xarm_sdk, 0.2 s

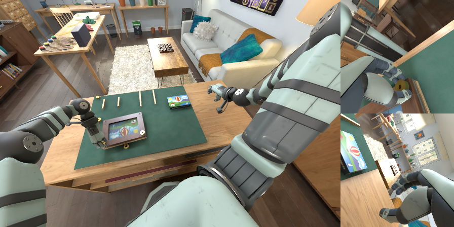R 368 -496 161, 30 -28 -91, 94 -8 33, 39, tips 13 13 105, 20 65 105, 5 65 106, -8 34 55. L 496 112 58, 0 0 -100, 100 -2 0, 18, tips 13 -23 105, 20 -53 105, 5 -55 105, -8 -36 47. Base. Head -34 52. Camera 117 -44 599, 51 -34 -79, -56 -83 0
right.set_servo_cartesian([368.4, -495.6, 160.5, 160.1, 13.9, 80.4])
right.set_gripper_position(412)
right.move_thumb(12.9, 13.4, 104.7)
right.move_index(19.6, 65.0, 105.3)
right.move_middle(4.9, 65.2, 105.8)
right.move_ring(-8.3, 33.6, 55.2)
left.set_servo_cartesian([495.6, 111.7, 58.5, 179.9, 0.2, 88.9])
left.set_gripper_position(193)
left.move_thumb(12.9, -23.0, 104.7)
left.move_index(19.7, -52.7, 104.9)
left.move_middle(5.1, -55.1, 105.3)
left.move_ring(-8.3, -35.6, 47.3)
base.move(0.0, 0.0, 0.0)
head.move(-33.7, 52.2)

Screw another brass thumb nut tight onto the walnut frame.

right.set_servo_cartesian([368.4, -495.3, 160.7, 160.1, 13.9, 80.4])
right.set_gripper_position(410)
right.move_thumb(13.0, 12.7, 104.7)
right.move_index(19.5, 64.9, 105.4)
right.move_middle(4.8, 64.7, 105.8)
right.move_ring(-8.3, 33.6, 55.3)
left.set_servo_cartesian([496.6, 112.2, 58.0, 180.2, 0.0, 63.3])
left.set_gripper_position(35)
left.move_thumb(13.0, -34.7, 101.6)
left.move_index(19.5, -50.1, 104.1)
left.move_middle(5.1, -47.6, 102.6)
left.move_ring(-8.3, -34.8, 47.9)
